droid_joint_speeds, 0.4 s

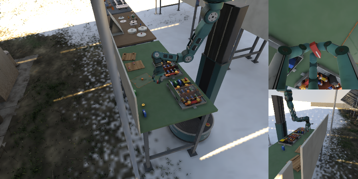R joints 25 13 92 41 -114 81, 431 -90 946, 4 -1 -100, -5 -100 1, 18, tips 0 -15 152, 17 10 152, -15 8 151. Torso joints 834. Base. Camera 1022 815 1890, -26 -68 -69, -89 44 -9

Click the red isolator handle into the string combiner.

[0.86, -0.43, 0.56, 0.00, 0.44, 0.85, 0.98, 0.000, 0.000, 0.000, 0.000, 0.000, 0.000, 0.000, 0.000, 0.000, 0.000, 0.000, 0.000, 0.000]
